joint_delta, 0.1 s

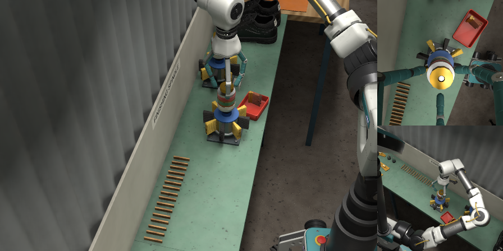R joints 137 48 -113 104 -63 93 74, 469 -174 206, -1 -1 -100, -93 38 1, 62, tips 0 -37 200, 32 19 200, -32 19 200. Torso joints 261. Camera 435 956 1195, 10 -69 -71, -99 -10 -4

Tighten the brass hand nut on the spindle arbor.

R500499500499501500503477t500513500i489493500m511493500
